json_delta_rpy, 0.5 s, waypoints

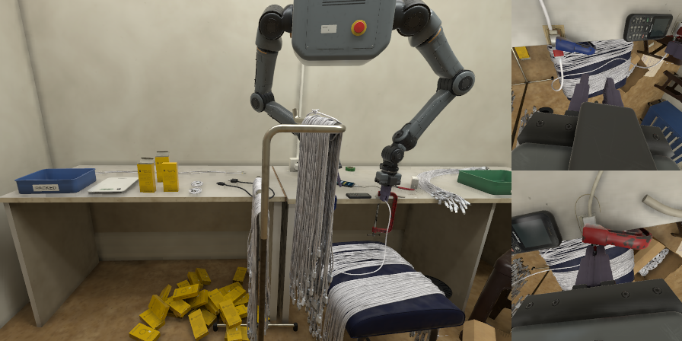R 128 -286 14, 1 2 -100, 25 -97 -2, 4. L 54 -54 83, 3 -37 -93, 7 -92 37, 26. Base. Camera -1056 91 440, 95 19 -27, 20 -98 2

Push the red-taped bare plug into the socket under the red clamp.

{"right": {"position": {"x": -0.2, "y": -0.1, "z": -0.3}, "rotation": {"roll": 0.1, "pitch": -0.1, "yaw": 0.0}, "grip": 0.17}, "left": {"position": {"x": 1.1, "y": 0.1, "z": 0.4}, "rotation": {"roll": 0.2, "pitch": -0.1, "yaw": 0.0}}}
